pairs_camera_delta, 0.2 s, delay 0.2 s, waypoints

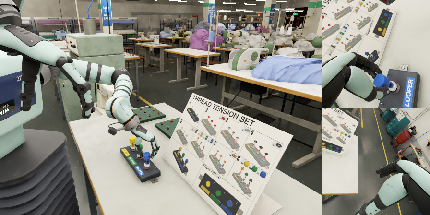R -153 -2 313, 1 93 37, 99 5 -14, 81, tips 13 -10 103, 18 89 104, 3 90 105. L -54 174 799, 2 93 36, -99 -3 14, 28, tips 13 -19 104, 20 -60 105, 6 -60 105. Base. Camera 1336, -1 -93 -37

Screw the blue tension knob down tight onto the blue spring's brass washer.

R: position x=+0 y=+0 z=+0 rotation rx=+0.0 ry=+0.0 rz=+0.1 | L: position x=+0 y=+0 z=+0 rotation rx=+0.0 ry=-23.0 rz=-9.8 thumb thumb_x=+0 thumb_y=+0 thumb_z=+0 middle middle_x=+0 middle_y=+0 middle_z=+0 | base forward=+0 left=+0 turn_left=+0.0
